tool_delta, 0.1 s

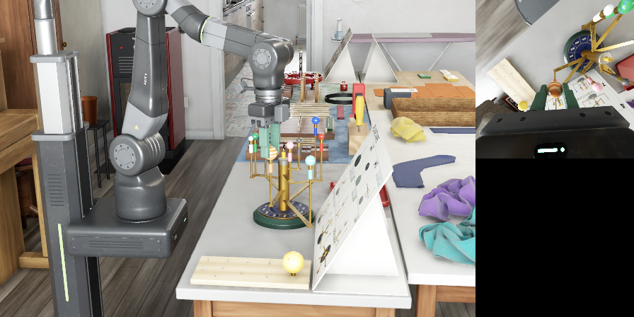R 66 435 1539, 1 100 0, 60 0 80, 31. Camera 1435, -1 28 96, 100 2 0

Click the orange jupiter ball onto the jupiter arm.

R500500498500501500469
